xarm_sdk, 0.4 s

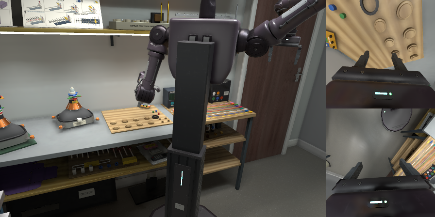R 286 -362 505, 0 0 -100, 19 98 0, 110. L 314 471 125, -6 30 -95, -98 -19 0, 67. Base. Camera -1006 -219 661, 87 34 -36, 38 -93 3
right.set_servo_cartesian([286.3, -361.9, 505.2, 179.9, 0.2, 168.9])
right.set_gripper_position(850)
left.set_servo_cartesian([314.2, 470.8, 124.8, 179.8, 18.0, -79.0])
left.set_gripper_position(516)
base.move(0.0, 0.0, 0.0)

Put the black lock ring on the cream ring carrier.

right.set_servo_cartesian([286.2, -362.1, 505.1, 179.9, 0.2, 168.9])
left.set_servo_cartesian([362.0, 400.0, 86.8, 179.7, 15.4, -72.9])
base.move(0.0, -0.1, 0.0)
